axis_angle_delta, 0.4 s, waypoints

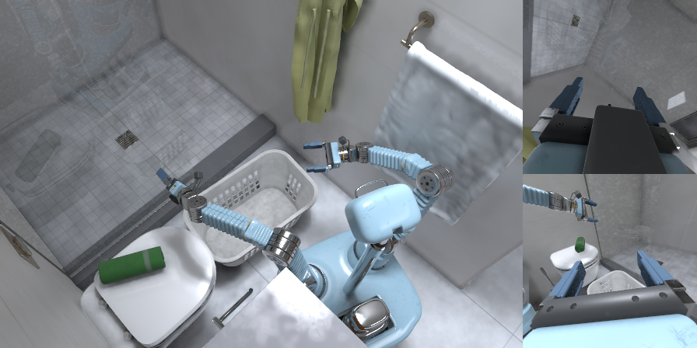R 440 -25 768, 36 93 -7, 93 -35 5, 94. L 552 502 818, 91 20 -37, 24 47 85, 94. Camera -328 545 2301, 44 -21 -87, -42 -91 0

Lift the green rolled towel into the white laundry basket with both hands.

right position: 0.0 0.0 0.0; rotation: 0.27 -0.89 0.37 0.1
left position: 3.8 3.9 -0.8; rotation: 0.97 0.05 -0.25 26.9
